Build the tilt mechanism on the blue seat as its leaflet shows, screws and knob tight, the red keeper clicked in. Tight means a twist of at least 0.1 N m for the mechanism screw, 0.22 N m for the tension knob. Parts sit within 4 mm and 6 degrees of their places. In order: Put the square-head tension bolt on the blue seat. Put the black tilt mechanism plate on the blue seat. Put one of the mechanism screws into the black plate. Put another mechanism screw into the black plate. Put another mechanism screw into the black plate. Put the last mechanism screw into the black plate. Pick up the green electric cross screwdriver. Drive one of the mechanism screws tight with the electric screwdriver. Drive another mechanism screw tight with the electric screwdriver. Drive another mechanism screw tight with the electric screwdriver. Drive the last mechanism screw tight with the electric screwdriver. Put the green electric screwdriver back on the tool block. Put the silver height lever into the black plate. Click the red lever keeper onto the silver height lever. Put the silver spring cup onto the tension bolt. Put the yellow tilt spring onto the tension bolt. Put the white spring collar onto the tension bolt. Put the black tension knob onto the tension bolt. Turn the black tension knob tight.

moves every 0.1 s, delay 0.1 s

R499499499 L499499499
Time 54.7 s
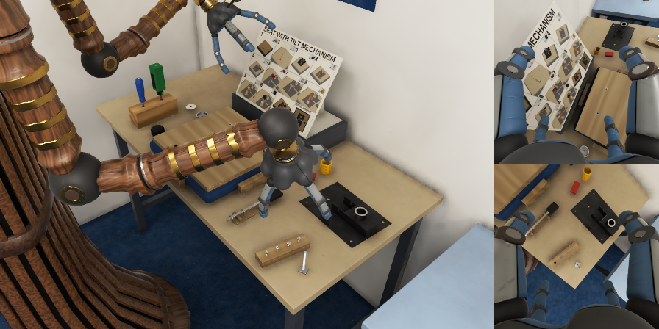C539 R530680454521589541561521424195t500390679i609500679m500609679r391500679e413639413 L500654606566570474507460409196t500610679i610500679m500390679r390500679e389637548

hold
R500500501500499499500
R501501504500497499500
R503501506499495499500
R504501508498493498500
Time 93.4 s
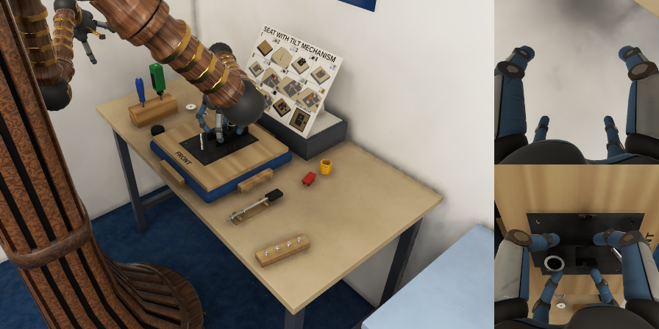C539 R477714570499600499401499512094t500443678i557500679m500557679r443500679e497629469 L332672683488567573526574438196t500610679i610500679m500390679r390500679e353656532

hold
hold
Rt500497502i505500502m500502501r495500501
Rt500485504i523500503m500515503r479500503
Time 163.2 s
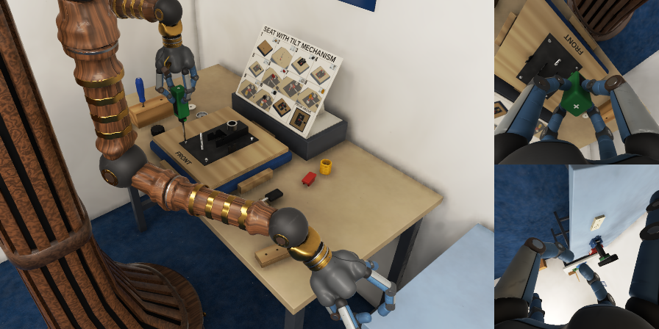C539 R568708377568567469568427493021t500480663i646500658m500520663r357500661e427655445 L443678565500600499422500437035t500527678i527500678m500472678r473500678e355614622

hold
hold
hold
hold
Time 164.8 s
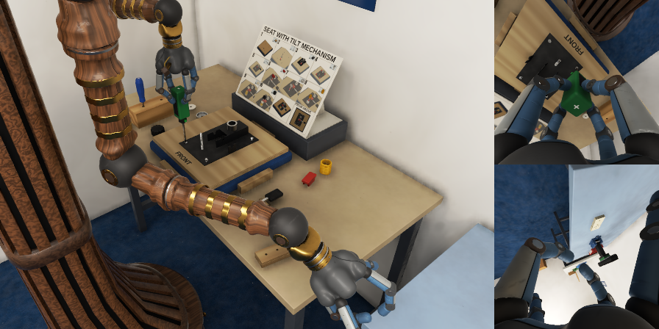C539 R568708377568567469568427493021t500480663i646500658m500520663r357500661e427655445 L443679565500600499422499437035t500527678i527500678m500472678r472500678e355614622

hold
hold
hold
L499502500
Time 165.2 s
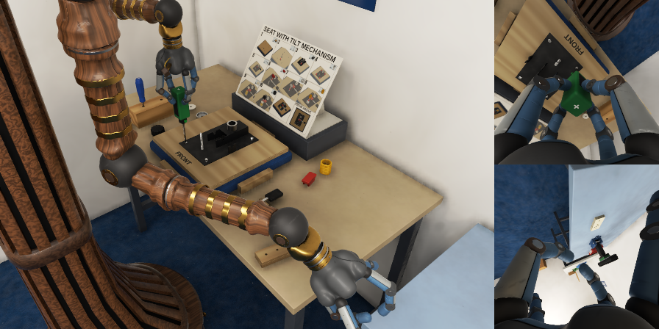C539 R568708377568567469568427493021t500480663i646500658m500520663r357500661e427655445 L443679565500600499422500437035t500527678i527500678m500472678r472500678e355614622

hold
hold
hold
hold
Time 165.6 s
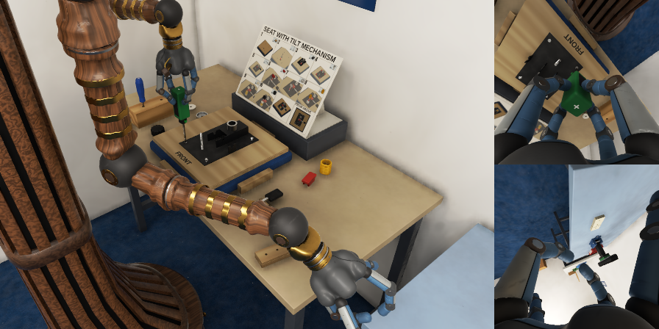C539 R568708377568567469568427493021t500480663i646500658m500520663r357500661e427655445 L443680565500600499422500437035t500527678i527500678m499472678r472501678e355614622

hold
Li466501479m500536477r535499478
hold
hold
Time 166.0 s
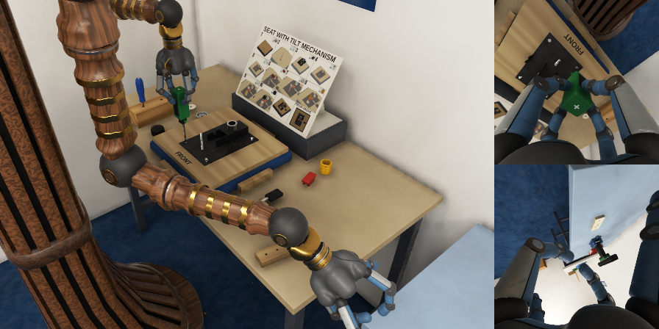C539 R568708377568567469568427493021t500480663i646500658m500520663r357500661e427655445 L443680565500600499422499437035t500527678i526499678m497472678r472502678e355614622

L498502500i468504480m505536477r536496478
Lm507536477r537494477
Li470507481m509536478r537492478
hold
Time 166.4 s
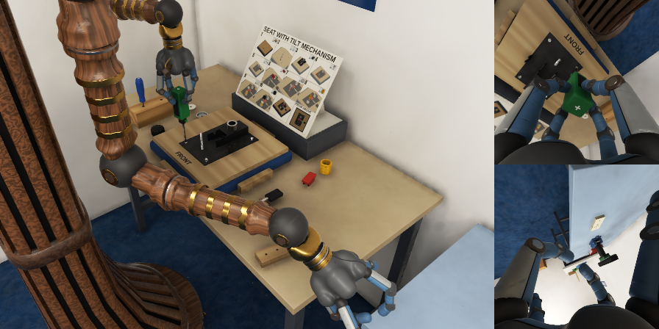C539 R568708377568567469568427493021t500480663i646500658m500520663r357500661e427655445 L443680565500600499423500436035t500527678i524496677m494472678r470504679e355614622

Li470509481m511536477r538491477
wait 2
Lt499475485i470510481m512536477r538490477
hold
Lt499475486i470511481m513536477r538489477
Lt499475486r538488477
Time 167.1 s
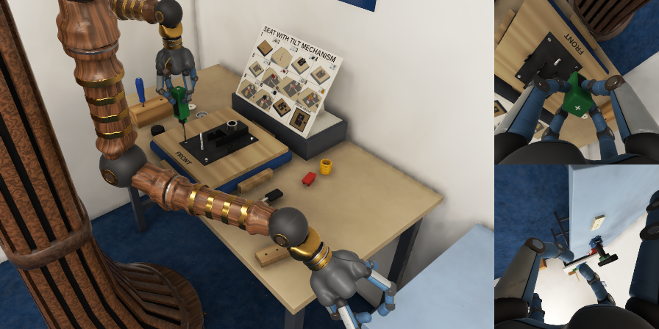C539 R568708377568567469568427493021t500480663i646500658m500520663r357500661e427655445 L443680565500600499423500436035t500527678i525497678m495472678r470503679e355614622

Lt499475486i470512481m513536477
Lt499475486m514536477r538487477
Lt498475486
Lt498475485i470513480
Lt498475485m514536476r538486476
Lt498475485m515536476
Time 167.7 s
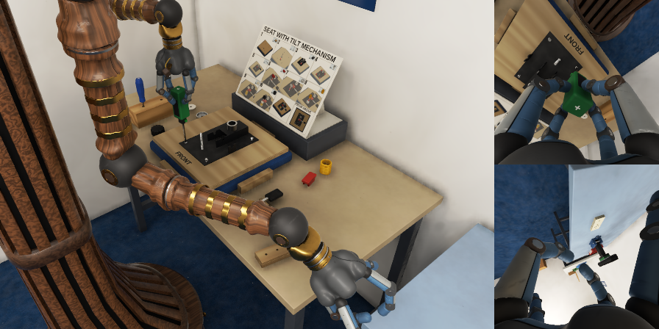C539 R568708377568567469568427493021t500480663i646500658m500520663r357500661e427655445 L443680565500600499424500435035t500527678i525498678m495472678r470503679e355614621

L499501499500499500500t498475485i470514480
L499499499500494500500t498475485r538486476
L499497499500491499500t498475485i469513480
L499497499500491499500t498475485
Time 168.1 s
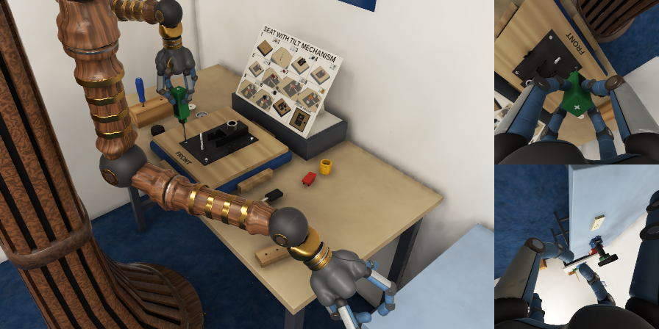C539 R568708378568567469568427493021t500480663i646500658m500520663r357500661e427655445 L442679566500600499431500427035t500527678i527501678m500472678r472500678e353617619

L499495499500494500500t498475485i467510479m509536477r536489477
L500491498t498475485i466509479m506536477r535491478
L501485496t498475485i465507478r534492478
L503477494t500476486i463498477m497536477r535502478e516490509
